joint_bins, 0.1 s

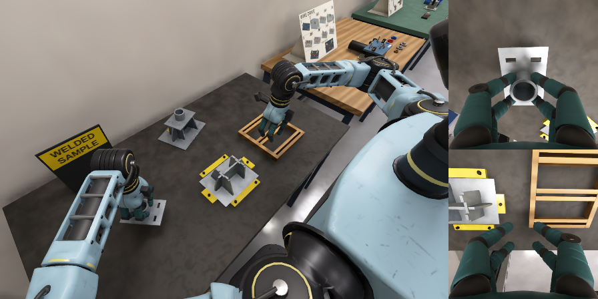R joints 75 54 -76 124 -97 97 -28, 393 -175 155, 0 -2 -100, 10 -99 2, 30, tips 19 -23 131, 19 23 132, -19 23 131, -19 -23 131. L joints 69 64 -77 104 -101 86 -7, 466 301 91, 0 0 -100, 69 -72 0, 20, tips 20 19 130, 19 -18 131, -19 -15 130, -19 17 131. Torso joints 755. Base. Camera 113 303 687, 47 -43 -77, -65 -76 2

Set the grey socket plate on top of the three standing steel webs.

127 143 131 131 131 127 116 70 128 128 128 128 128 128 128 128 128 128 128 128 129 119 129 133 127 132 154 12 128 128 128 128 128 128 128 128 128 128 128 128 128 128 128 128
